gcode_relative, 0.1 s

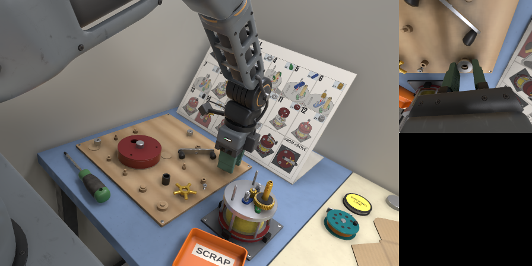R 593 1 26, 0 0 -100, 99 14 0, 28. Base. Camera 58 -277 455, 70 49 -52, 64 -75 15

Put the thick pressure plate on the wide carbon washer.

G91 G1 X-0.6 Y-0.9 Z15.4 A0.0 B0.0 C0.0 S24.5
